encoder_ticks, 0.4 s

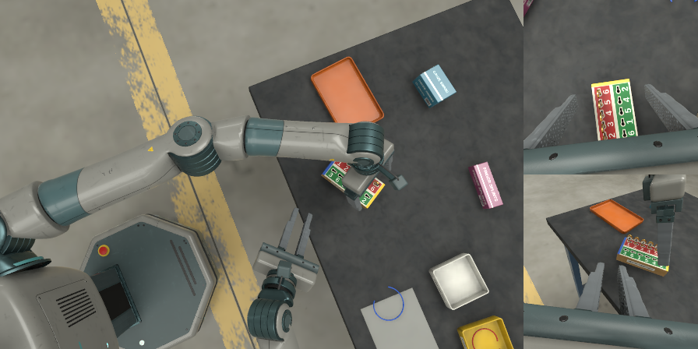R joints 66 30 -57 122 -132 74 38, 653 6 130, 59 55 -58, 67 -74 -1, 23. L joints 88 3 -68 37 -97 82 -31, 850 -1 84, 18 -35 -92, -89 -45 0, 114. Torso joints 577. Camera 569 43 1038, 5 10 -99, 91 -42 0
2797,2391,1401,3434,547,2888,2477,23,3049,2087,1277,2471,940,2978,1690,114,577

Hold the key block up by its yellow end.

2797,2391,1401,3434,547,2888,2477,23,3031,2045,1260,2399,927,2950,1662,103,577
